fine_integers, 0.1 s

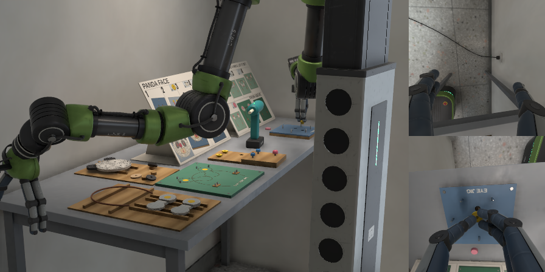R 328 -691 69, 1 -6 -100, -16 99 -6, 1, tips 0 -9 145, 12 9 147, -12 9 147. L 391 646 67, 12 12 -99, 99 -1 12, 126, tips 0 75 145, 12 -74 147, -12 -74 147. Base. Camera -563 1332 495, 55 -81 -23, -83 -56 0
32805,-69147,6944,-2510,31233,-932,125,0,-920,14509,1151,921,14679,-1152,909,14692,39080,64556,6744,-22187,-22051,-2687,12610,0,7519,14543,1152,-7409,14653,-1152,-7409,14653,0,0,0

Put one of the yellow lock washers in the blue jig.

32732,-69639,5087,-2480,31220,-1034,5,0,-288,14238,1151,395,14461,-1151,395,14479,39078,64563,6735,-22189,-22056,-2698,12610,0,7520,14542,1151,-7410,14652,-1152,-7410,14652,-13,-17,0
